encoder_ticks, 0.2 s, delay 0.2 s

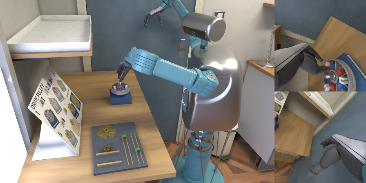R joints 157 68 -93 101 -80 103 -146, 417 -365 383, 0 0 -100, 100 0 0, 96, tips 15 -12 123, 21 106 124, 4 106 125. L joints 125 22 -111 103 72 -47 31, 558 15 130, 30 17 -94, -56 83 -3, 10, tips 15 -29 124, 15 -65 125, 6 -43 74. Torso joints 246. Base. Camera 215 1153 694, 17 -86 -48, -98 -21 2
3832,2820,989,3198,1140,3222,389,96,15,-12,123,21,106,124,4,106,125,3474,2302,787,3223,2869,1511,2403,10,15,-29,124,15,-65,125,6,-43,74,246,0,0,2048

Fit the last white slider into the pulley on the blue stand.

3834,2818,990,3194,1141,3225,388,96,15,-12,123,21,106,124,4,106,125,3493,2216,790,3169,2875,1327,2756,10,15,-29,124,15,-64,125,6,-43,74,244,0,0,2048
